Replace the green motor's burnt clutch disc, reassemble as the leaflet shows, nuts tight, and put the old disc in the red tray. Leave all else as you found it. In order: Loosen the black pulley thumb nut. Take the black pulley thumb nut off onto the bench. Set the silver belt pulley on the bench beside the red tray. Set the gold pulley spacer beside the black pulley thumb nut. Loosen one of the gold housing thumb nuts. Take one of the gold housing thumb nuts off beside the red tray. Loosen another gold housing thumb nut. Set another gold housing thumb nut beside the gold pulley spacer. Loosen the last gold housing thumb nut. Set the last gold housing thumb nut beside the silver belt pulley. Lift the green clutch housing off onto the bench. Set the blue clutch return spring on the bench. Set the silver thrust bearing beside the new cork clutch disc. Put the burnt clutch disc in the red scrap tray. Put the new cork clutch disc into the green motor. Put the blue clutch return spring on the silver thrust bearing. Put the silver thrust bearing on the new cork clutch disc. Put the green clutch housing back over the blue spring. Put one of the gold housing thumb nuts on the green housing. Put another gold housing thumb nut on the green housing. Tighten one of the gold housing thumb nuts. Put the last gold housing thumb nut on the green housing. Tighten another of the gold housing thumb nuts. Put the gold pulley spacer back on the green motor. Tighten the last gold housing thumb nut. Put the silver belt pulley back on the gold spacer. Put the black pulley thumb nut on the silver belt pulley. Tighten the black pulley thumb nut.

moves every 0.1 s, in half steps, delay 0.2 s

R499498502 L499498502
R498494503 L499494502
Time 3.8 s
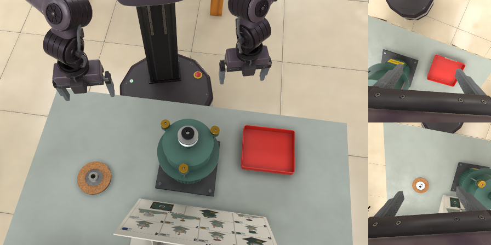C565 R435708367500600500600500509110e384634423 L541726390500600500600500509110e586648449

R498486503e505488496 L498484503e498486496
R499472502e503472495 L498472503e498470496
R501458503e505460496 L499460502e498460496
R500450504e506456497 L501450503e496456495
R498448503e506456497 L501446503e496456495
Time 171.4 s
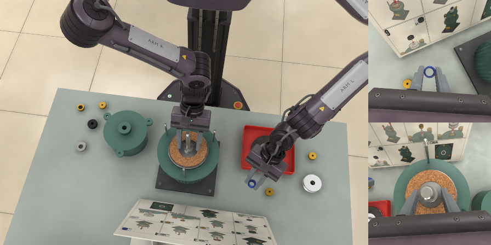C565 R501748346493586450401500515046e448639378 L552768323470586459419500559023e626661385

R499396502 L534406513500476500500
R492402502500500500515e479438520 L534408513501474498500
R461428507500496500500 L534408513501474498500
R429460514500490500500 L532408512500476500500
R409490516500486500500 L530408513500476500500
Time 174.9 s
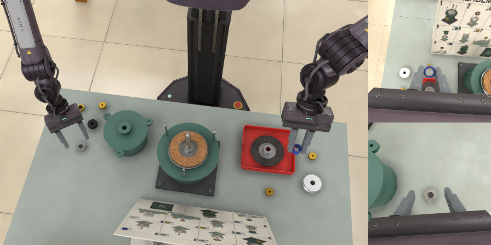C565 R405781363522587455410500456061e387658438 L571717330492586450401500515023e639646403

R501548503
R501556503 L502500501
R500548500498500499462
R501528503
R501508503500500500500
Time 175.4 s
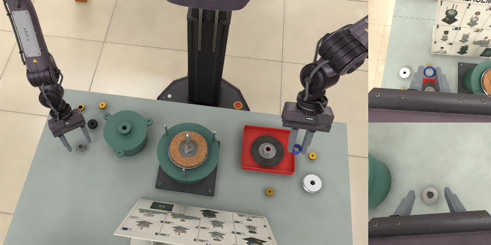C565 R405793363523586455410500456061e389665432 L571717330492587450401500515023e639646403

R499500502
hold
hold
hold
hold
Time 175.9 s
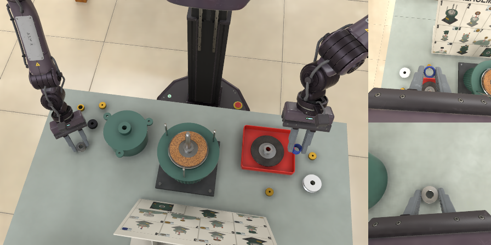C565 R405793363522587455410500456035e390666431 L571717330492586450401500515023e639646403

hold
R504462500
R512424500500502500500
R533410496500508500500
R555412493500512500500
R566414490500512500500
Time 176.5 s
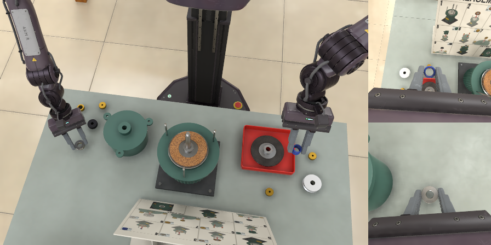C565 R408780363521587454409500458035e387658439 L571717330492586450401500515023e639646403

R570418488500514500500
R570420488500514500500
R570420488500514500500
R572418489500514500500
R571418490500516500500
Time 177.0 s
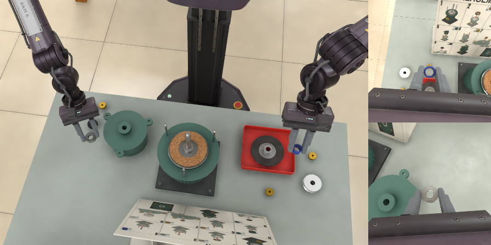C565 R425760360515587452405500469035e385652445 L571717330492586450401500515023e639646403

R571418490500516500500
R572420489500514500500
R572420489501514498500e510482436
R572422489501514498500
R576428489500516500500
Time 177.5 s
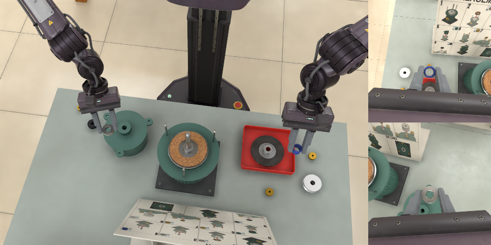C565 R445737356508586450401500483035e386649436 L571717330492586450401500515023e639646403

R583434489500516500500
R591446486500516500500
R597460485502516501500e589468364
R602474484502516501500e609446374
R606484486500516500500e630430389 L501498503
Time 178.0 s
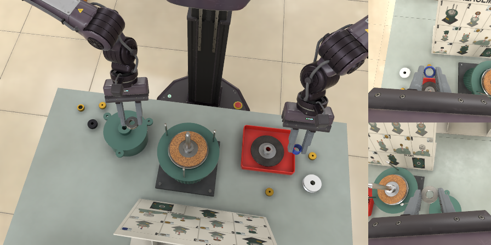C565 R467720352501586450400500498035e400642405 L571717330493586450401500515023e639646403

R605492487500516500500e640430411
R600500487500514500500e644432436
R579516491498512499500e621454460
R556528496499508497500e586486476
R526522499
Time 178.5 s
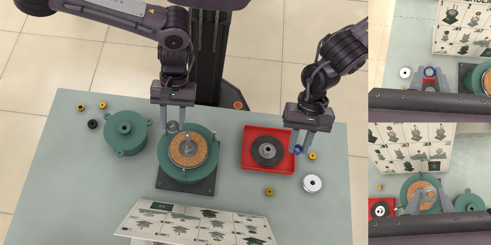C565 R495718347493586450401499512035e437625383 L572718330492587450401500515023e639646403

hold
hold
R500498504500500500500
hold
hold
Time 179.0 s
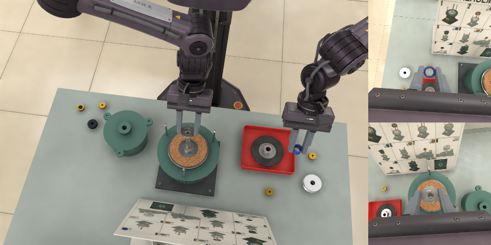C565 R500722346493587451401500515035e442625382 L571717330492586450401500515023e639646403

R498512503
R496524502
R496534502
R498540503
R498554503
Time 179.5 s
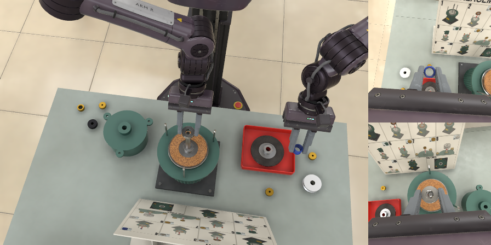C565 R501727346493587451401500515035e443628381 L571717330492586450401500515023e639646403

R501568503
R499574502e520542489
R499570502498500499500e518538492
R499552502e511538493
R499532502e508526495
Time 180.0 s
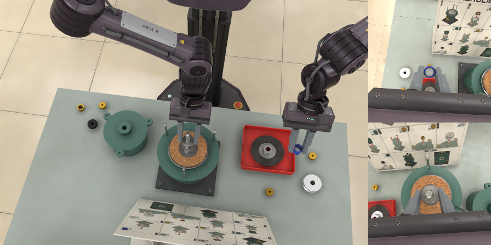C565 R501743346492587451401500515035e447638378 L571717330492586450401500515023e639646403

R498514503
hold
hold
R499498502500500500516
hold
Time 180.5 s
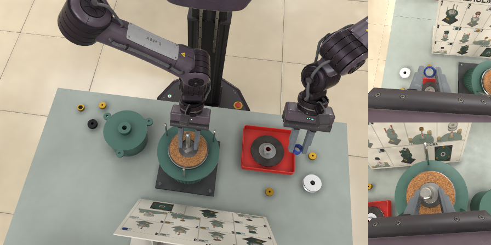C565 R501750346493586450401500515035e448642378 L571717330492586450401500515023e639646403

R499496502
R499490502
R498464503
R498432503 L492498505
R498408503 L463498511
R495398504 L432498518
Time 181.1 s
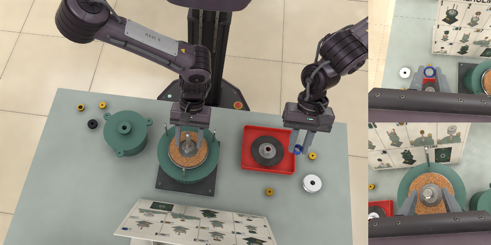C565 R501739346493586450401500515051e446637379 L570717330492587450401500515023e639646403

R487398506503500499500 L411498522
R472410512505500499518e461442526 L399498522
R443448527512502500500 L394498523
R416484541517500498500 L394496526e405474405
R403504547520500498500 L394496526e390446415
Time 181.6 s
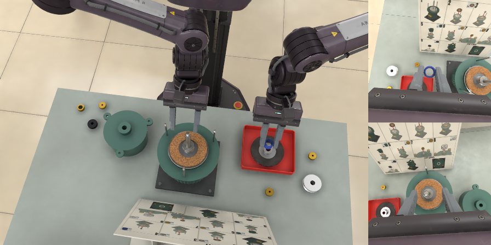C565 R492718350493589456401500515061e434622385 L545718336492587451401500515023e624645381

R400512548520500498500 L394496526e380434427
R404526548521500496500 L396498527e371434443
R415542545521500496500 L399498526e367430461
R426564540522500499500 L399500526e362434479
R437576532522500499500 L402502524e366444495
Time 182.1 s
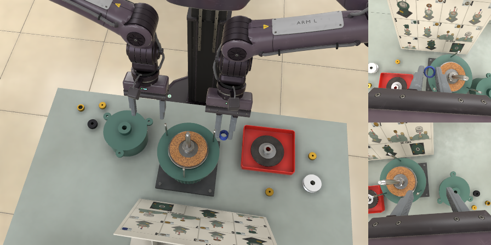C565 R466726363497597474401500515069e408625401 L516717343493586450401500515023e590628363

R446584529520500498500 L423516520e396478499
R452590527518500497500e475558515 L447528515e433512495
R457590526518502497500e477566515 L476520509e470516496
R459588527517500498500e483568513
R465580524514500499500e489558510 L503498502
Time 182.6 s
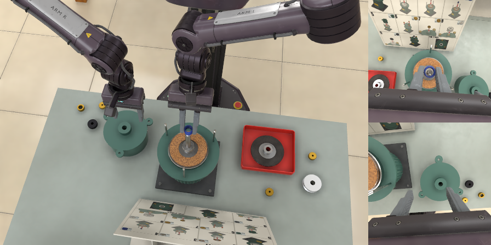C565 R451751370499600493401500515069e399640407 L500722346493587450401500515023e565623362

R474568517510500499500
R485540510505500499500
hold
hold
hold
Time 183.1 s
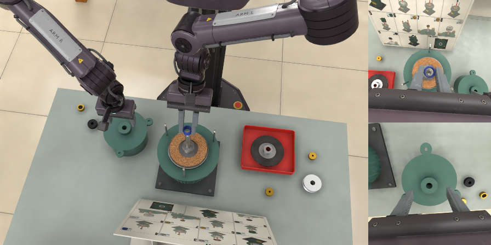C565 R446763373500600500401500515069e398649409 L500722346493587450401500515023e565623362

R503498502
hold
R503498502 L503498502
L504498500
R504498500
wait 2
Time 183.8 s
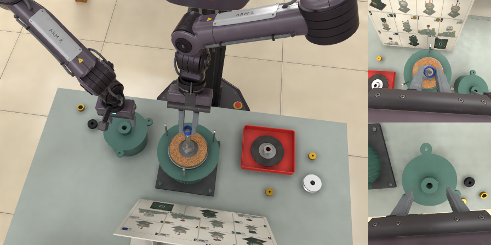C565 R447763373500600500401500515069e398649409 L500722346493587450401500515023e565623362

hold
R501524503 L502510504
R501548503 L502522504
R502554504 L502532504
R502546501500500500462 L503538502
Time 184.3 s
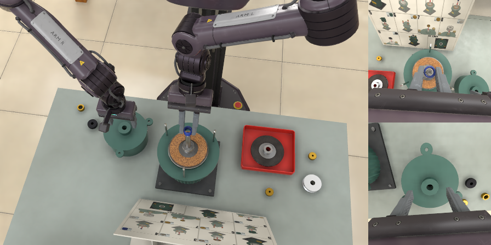C565 R447768373500600500401500515069e399652407 L501724346493586450401500515023e565624361

R502528501e508524495 L503550502
R502510501 L502562504
L502566504
L501562503
L501548503
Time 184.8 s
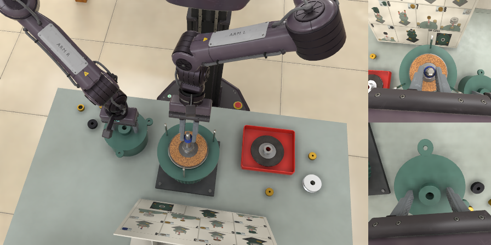C565 R447775373500600500401500515055e401657406 L501739346493586450401501515023e561634360

L503530502
L503514502
R503498502
hold
hold
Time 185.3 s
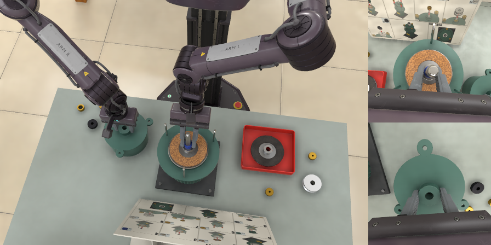C565 R447775373500600500401500515043e401657406 L501747346493586450401500515023e559639359

R503462502 L503498502500500500516
R506422501 L503496502
R510396494
R517382494 L502490504
R520380493 L502464504e503476502
R521382492 L503432502e511454504
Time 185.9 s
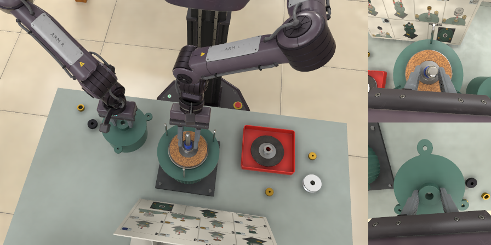C565 R448759373500600500401500515043e397648410 L501747346493587450401500515039e560639359

R520386493 L503410502e521442508
R521386492e508438498 L505402503502498501500e526442511
R521386492e518418497 L521408503503494499500
R525386489e524412498 L542424504503488499512
R536390486e532416493 L573458506507478500500e548454517
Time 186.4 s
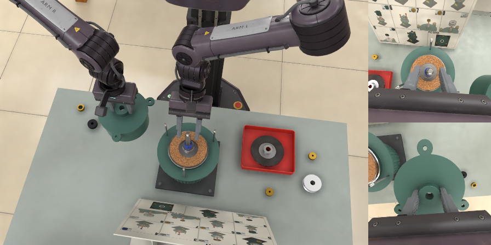C565 R453729370500600500401500515043e398631411 L501726346493587451401500514039e566624362

R549398480e545416487 L598490507512470500500e558466516
R566414471e560426473 L604514508513468501500e567498509
R581432464e568446459 L603530510513466501500e567520505
R593452457e576468445 L599544509513466501500e563528502
R598472456e584484440 L593554508512468503500e563538502
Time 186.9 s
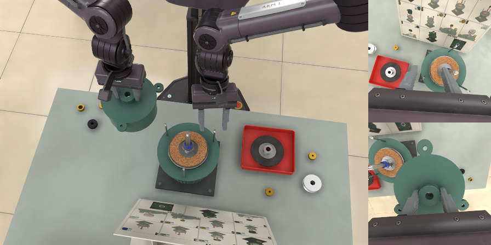C565 R465704364500600500401500515043e411612406 L523721348504591459400499490051e584619365

R599486458e590492442 L587560509512468503500e569550506
R599492458e591500447 L587558509511468504500
R595502461e591508451 L586558511511468504500
R583516465e585516457 L586558511510466503500e573552526
R549544480e555530465 L586558511509466505500e582566539
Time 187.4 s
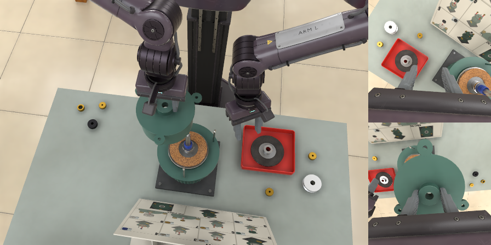C565 R492700351500600500401500515043e435610391 L549736349512595473409500459051e603630368

R515568495e525540473 L583558509509468508500e583568549
R496574502e510542478 L580558510509468508500e574560555
R491562504e507536483 L579556512509468508500e563552558
R492534505e508520491 L582556511509468508500e553538556
L583556509507466509500
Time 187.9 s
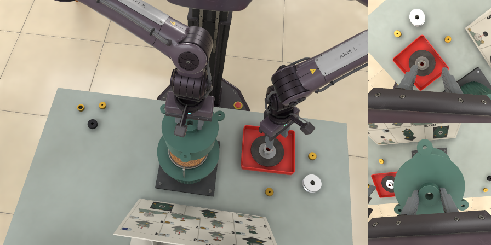C565 R502716347500600500401500515043e442619384 L572753351512598486426500433051e625646382

L583558509506466510500
L583558509506468510500e527522541
L581556508506468510500e521522535
L577556508506468510500
L562554504504474509500
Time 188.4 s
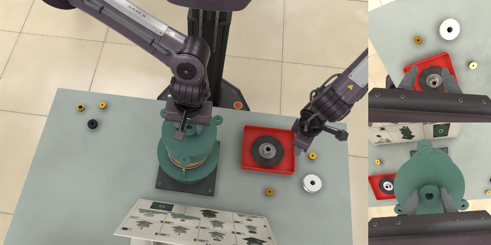C565 R501719347500600500401500515043e442620383 L598771353505600497454500411051e635653395

L546548504501480505500
L523528504501490503500
L505506503
hold
hold
